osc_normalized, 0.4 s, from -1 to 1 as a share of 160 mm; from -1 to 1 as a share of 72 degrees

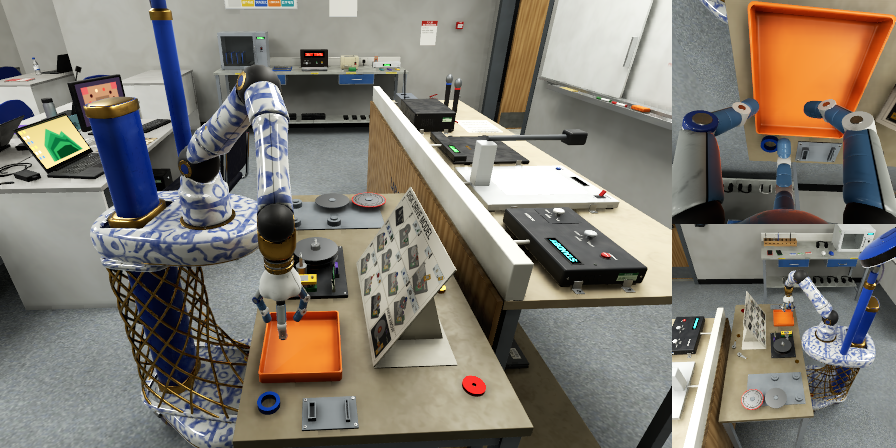R 378 -338 901, -1 0 -100, 96 -26 -1, 57, tips 0 -40 147, 30 17 146, -30 18 146. Base. Camera 593 -992 1512, -13 87 -47, 99 15 0

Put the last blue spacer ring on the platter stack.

[0.027, -0.587, -0.185, -0.005, 0.000, -0.024, 0.18, 0.000, 0.010, -0.002, 0.007, 0.004, -0.001, -0.007, 0.003, 0.002, 0.000, 0.000, 0.000]
